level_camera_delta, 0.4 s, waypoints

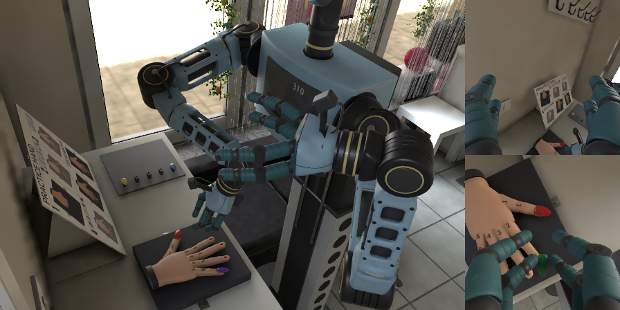R -30 807 711, -41 91 0, -4 -1 100, 23, tips 19 -20 131, 19 19 131, -19 14 132, -19 -14 132. L 35 353 479, -93 10 34, 33 -11 94, 112, tips 19 66 131, 19 -66 131, -19 -66 131, -19 66 131. Base. Camera 1804, 4 63 77, 100 -6 0

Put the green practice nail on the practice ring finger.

R549519429498466499499i500500500m500494498r500507498 L500500500500500500500 B500500500
